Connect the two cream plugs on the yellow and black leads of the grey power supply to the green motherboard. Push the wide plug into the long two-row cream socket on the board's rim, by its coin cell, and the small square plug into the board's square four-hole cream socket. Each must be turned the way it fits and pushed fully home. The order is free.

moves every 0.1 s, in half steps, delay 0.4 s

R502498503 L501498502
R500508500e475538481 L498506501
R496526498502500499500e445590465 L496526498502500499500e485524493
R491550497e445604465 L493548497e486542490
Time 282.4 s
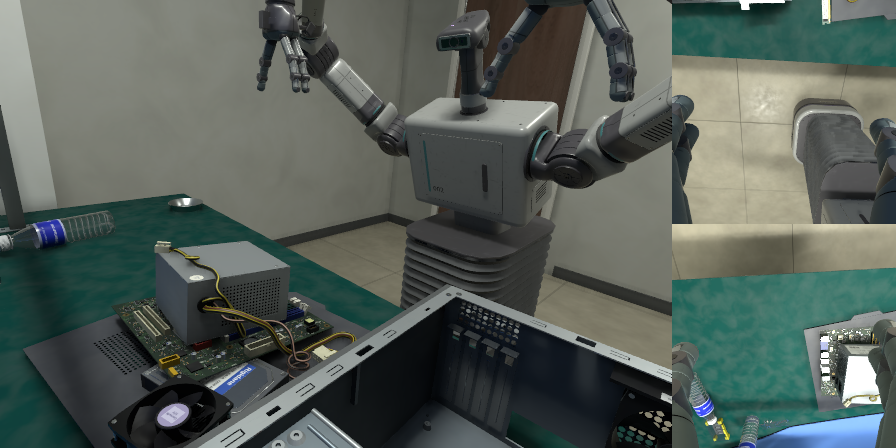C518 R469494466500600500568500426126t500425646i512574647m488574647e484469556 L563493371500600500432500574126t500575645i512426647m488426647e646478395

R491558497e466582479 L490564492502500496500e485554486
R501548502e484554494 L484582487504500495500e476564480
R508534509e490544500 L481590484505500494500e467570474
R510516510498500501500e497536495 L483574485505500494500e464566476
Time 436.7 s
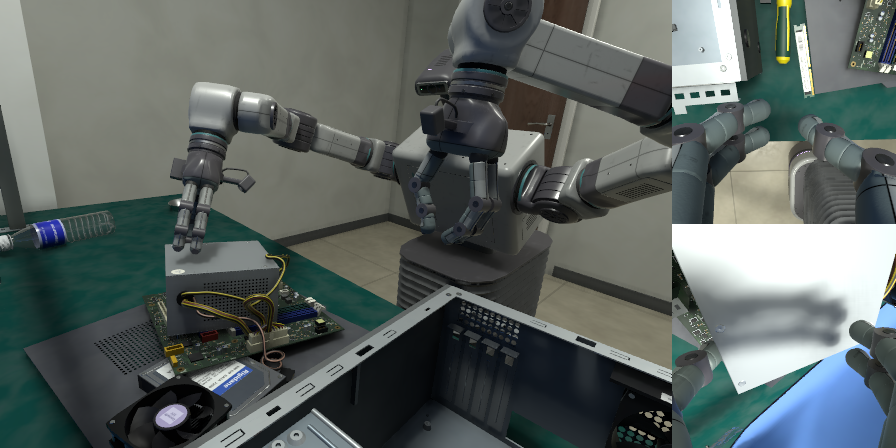C518 R446556387493586449534454418093t500446646i512556647m488556647e474520511 L534535361488599493437498577021t500519646i512482647m488482646e632505384

R502496506 L503494505
R500488514t500502500 L505488507t500505500i500495500m500495500
R497476524t500501500e496492512 L507484510t500511500i500489500m500489500
R498462533t500493500i500505500m500506500e495484518 L508480512t500516500i500484500m500484500
R502446538t500486500i500511500m500511500e496480522 L511480512t500518499i500482500m500482500
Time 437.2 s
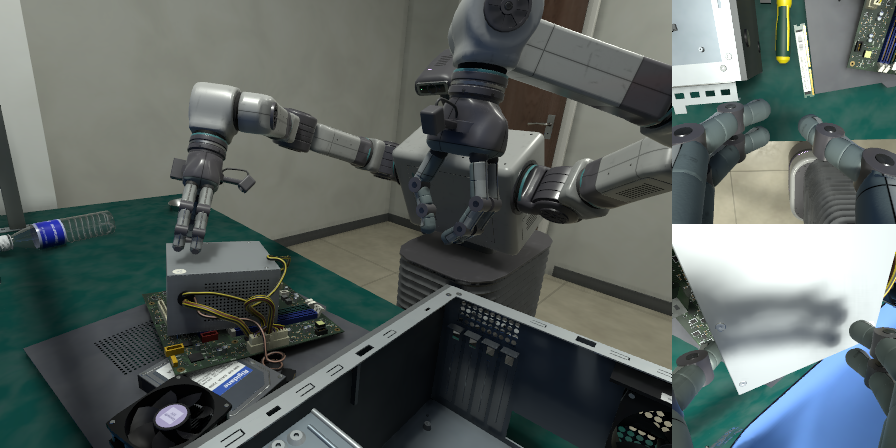C518 R446556387493586449534454418093t500445646i512556647m488556647e474520511 L534535361488599493437498578021t500519646i512482647m488482646e632505384

R513444547502496503500t500483500i500515500m500516500 L511480512t500518499i500481500m500481500
R526450555507492507500t500486500i500513500m500513500 L510482510t500518500i500481500m500481500
R541458564511488512500t500491499 L508478512t500514500i500485500m500485500e493504497
R554466572514484517500i500503500 L511480512e491508494
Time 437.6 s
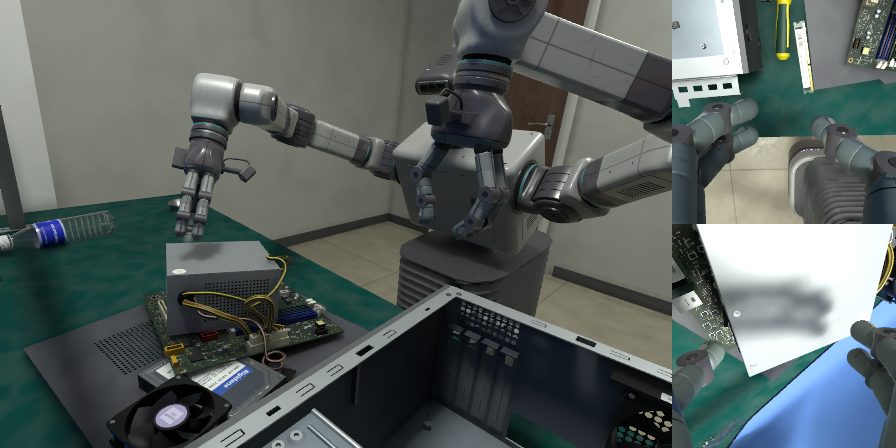C518 R445551392493586449534454418098t500443646i512559647m488559647e472517515 L535532362487599493437498577045t500532646i512470647m488470647e633505384

R563472578516482520500 L511482512e492506496
R568478577518480519500 L511482512
R566478576518480519500 L510480510
R561480572518482519500e504476534 L510480510
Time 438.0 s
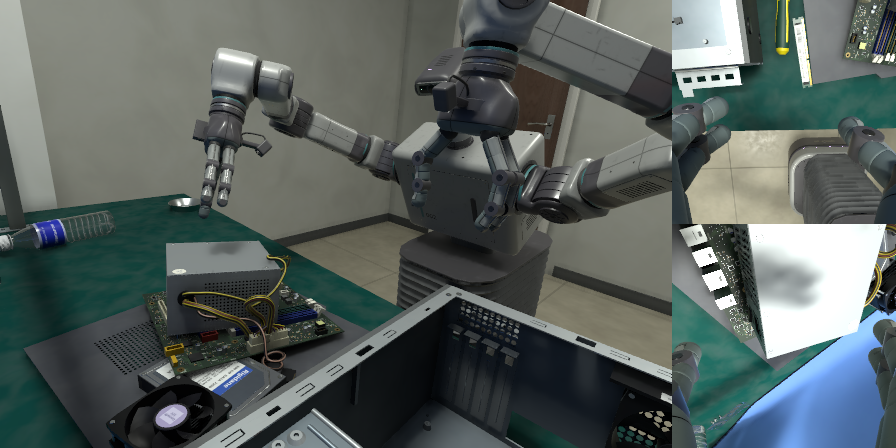C518 R451542403491587452542460419126t500426646i512574647m488574647e470511524 L537529364487599493437498578085t500552646i512450647m488449647e634505385

R552480561516484516500e507476524 L508484509
R539484546512490511500 L507488507
R522492529506494505500 L503492505
R508496512
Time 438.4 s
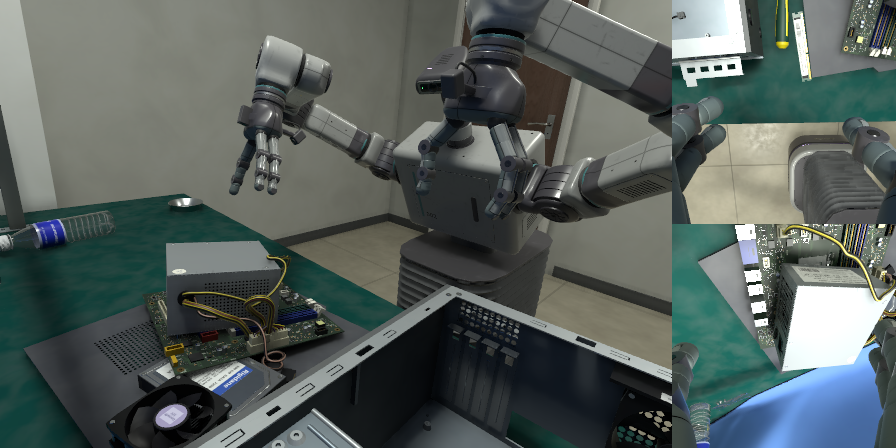C518 R464538419483591461558477422126t500425645i512574647m488574647e469505535 L539525366488599493437498578089t500554645i512447647m488447647e635505384

hold
R501496502
hold
hold
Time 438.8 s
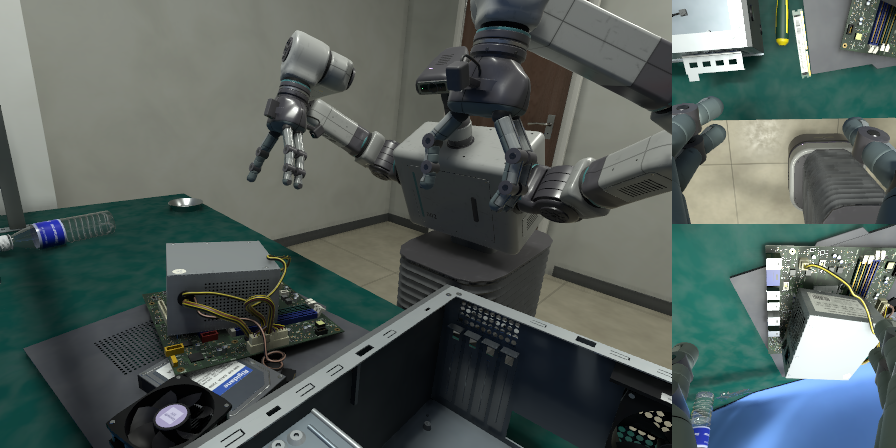C518 R471536427479592466564487425126t500425645i512574647m488574647e470501541 L540524367488599493437498577090t500554645i512447647m488447647e636504385

L502496503
hold
hold
hold
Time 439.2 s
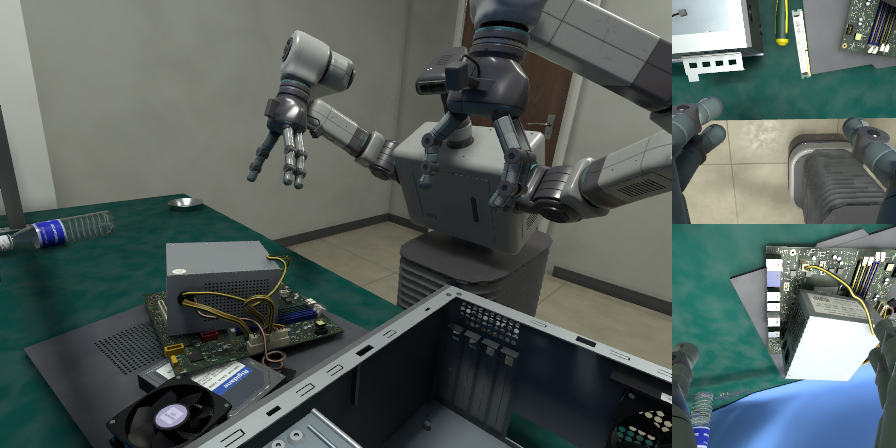C518 R471536427479592466564487425126t500425645i512574647m488574647e470501541 L540524367488599493437498578090t500554645i512447647m488447647e635504385

hold
hold
hold
hold
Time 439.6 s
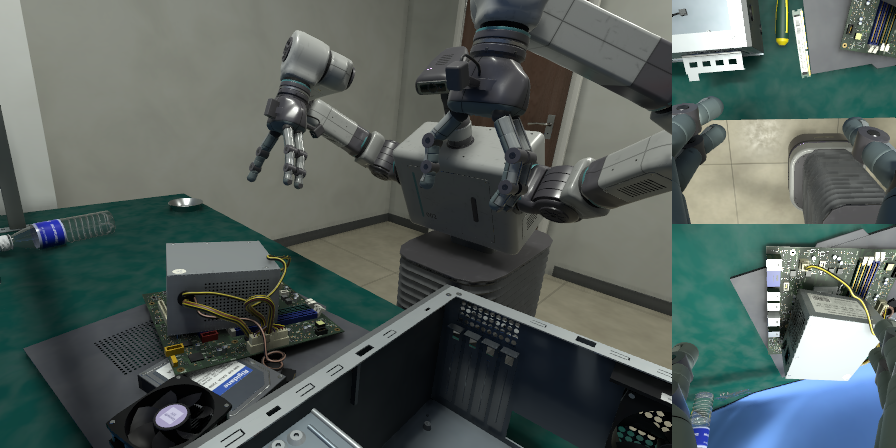C518 R471536427479592466564487425126t500425645i512574647m488574647e470501541 L540524367488599493437498578090t500554645i512447647m488447647e636504385

hold
hold
hold
hold
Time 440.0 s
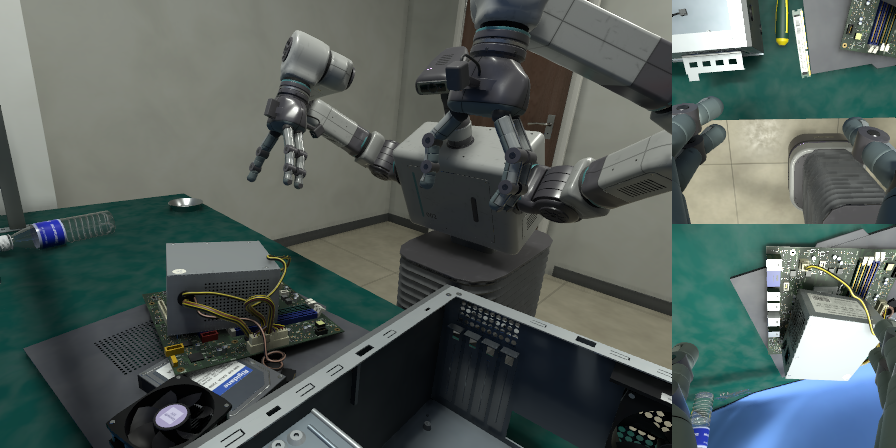C518 R471536427479592466564487425126t500425645i512574647m488574647e470501541 L540524367488599493437498578090t500554645i512447647m488447647e636504385

done
